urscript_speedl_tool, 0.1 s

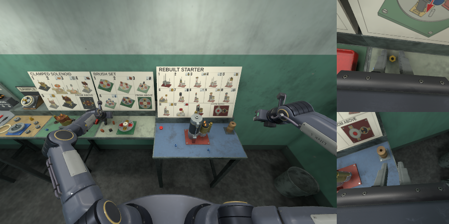R 476 488 429, 15 82 56, 97 -1 -26, 21. L -475 733 681, -2 78 63, 100 0 3, 25. Base. Head 0 45. Camera 749, 0 71 71, 100 0 0

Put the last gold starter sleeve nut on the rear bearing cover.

speedl(in_tool([0.000, 0.000, 0.000, 0.00, 0.00, 0.00]), a=5) # right
rq_move(205) # right
speedl(in_tool([-0.001, 0.004, 0.003, -0.03, -0.04, 0.04]), a=5) # left
rq_move(255) # left
set_base([0.000, 0.000, 0.00])
set_head([0.00, 0.00])
